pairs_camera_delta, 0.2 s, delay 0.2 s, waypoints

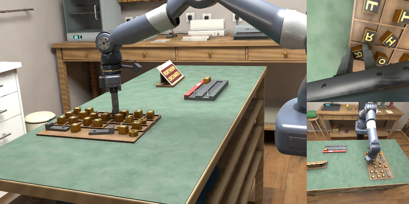R -125 23 1281, 7 96 26, 11 25 -96, 23. Base. Camera 1243, -6 -96 -26

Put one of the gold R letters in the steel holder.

position x=+0 y=-4 z=-1 rotation rx=-0.2 ry=+0.1 rz=-0.3 grip=-23 | base forward=+0 left=+0 turn_left=+0.0
